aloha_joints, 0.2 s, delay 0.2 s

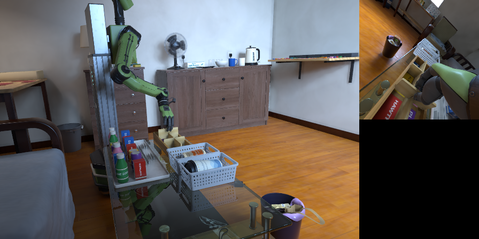R joints -39 42 108 -85 115, 166 -465 511, -10 -2 -99, -8 -100 3, 1, tips 15 38 124, 24 55 125, 6 54 125, -10 43 56. Torso joints 518. Base. Camera -360 -1727 903, 42 88 -24, 90 -44 -4
[-0.675, 0.727, 1.883, -1.490, 2.007, 0.01, 0.015, 0.038, 0.124, 0.024, 0.055, 0.125, 0.006, 0.054, 0.125, -0.010, 0.043, 0.056, 0.518, 0.000, 0.000, 0.000]

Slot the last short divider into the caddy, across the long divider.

[-0.674, 0.726, 1.880, -1.487, 2.006, 0.04, 0.015, 0.036, 0.125, 0.024, 0.056, 0.125, 0.006, 0.056, 0.125, -0.010, 0.042, 0.056, 0.517, 0.000, 0.000, 0.000]
